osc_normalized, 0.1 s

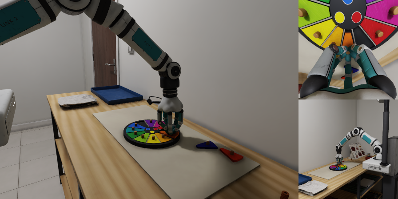R 706 -77 47, 5 -8 -100, 91 -40 7, 8, tips 0 -13 146, 12 -4 147, 7 9 147, -6 9 147, -11 -4 147. Base. Camera 244 -625 386, 52 81 -28, 85 -53 3

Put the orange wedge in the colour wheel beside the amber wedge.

[-0.010, 0.018, -0.008, 0.018, 0.002, 0.000, 1.00, 0.000, 0.000, 0.000, 0.000, 0.000, 0.000, 0.000, 0.000, 0.000, 0.000, 0.000, 0.000, 0.000, 0.000, 0.000, 0.000, 0.000, 0.000]
